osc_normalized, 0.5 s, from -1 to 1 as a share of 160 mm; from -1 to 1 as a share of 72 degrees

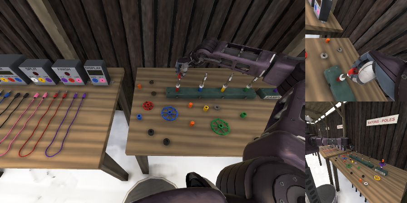R 537 -317 156, 1 0 -100, 100 9 1, 14, tips 13 25 104, 20 51 105, 5 52 105, -8 35 47, -18 35 43. Base. Camera 122 -28 557, 58 -20 -79, -33 -95 0

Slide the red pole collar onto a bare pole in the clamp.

[-0.001, -0.001, -0.077, 0.000, 0.000, 0.000, 0.99, 0.000, 0.000, 0.000, 0.000, 0.000, 0.000, 0.000, 0.000, 0.000, 0.000, 0.000, 0.000, 0.000, 0.000, 0.000, 0.000, 0.000, 0.000]
